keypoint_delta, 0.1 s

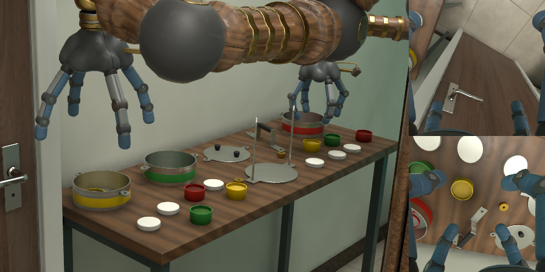R 363 575 1995, -1 100 0, -95 -1 -33, 113, tips 0 -72 179, 61 0 179, 0 61 179, -61 0 179. L -187 389 1222, 0 100 0, 56 0 -83, 195, tips 0 110 179, 110 0 179, 0 -110 179, -110 0 179. Camera 711, 1 32 95, 100 -4 0

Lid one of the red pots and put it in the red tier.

R523525492486498480519500519t500512500i488500500m500488500r512500500 L500500500i500500500r500500500
